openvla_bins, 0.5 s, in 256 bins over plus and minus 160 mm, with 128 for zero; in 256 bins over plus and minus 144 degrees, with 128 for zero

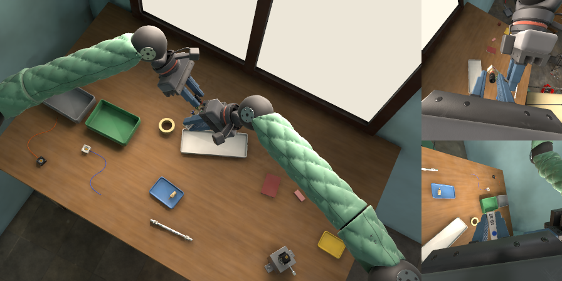R -55 -45 1248, -80 11 59, -54 -57 -62, 17. L -38 -117 1237, 54 58 61, -33 82 -48, 24. Camera 1471, 4 -37 -93

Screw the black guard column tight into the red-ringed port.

127 129 127 128 128 128 0 128 129 128 128 128 128 55
